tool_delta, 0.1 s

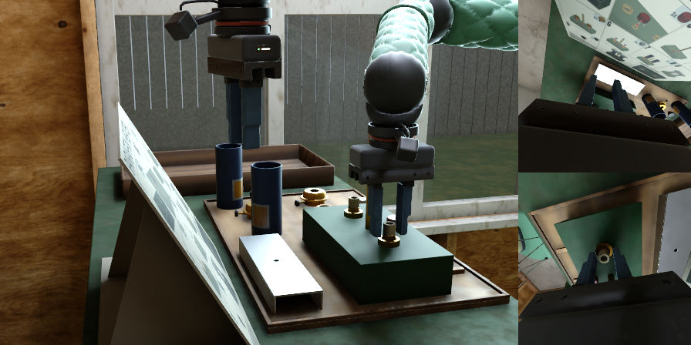R 187 293 832, 0 100 0, -97 0 -24, 30. L -20 136 721, 0 100 0, -44 0 90, 29. Camera 388, 0 24 97, 100 1 0

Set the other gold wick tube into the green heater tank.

R500500500500500500503 L500500500
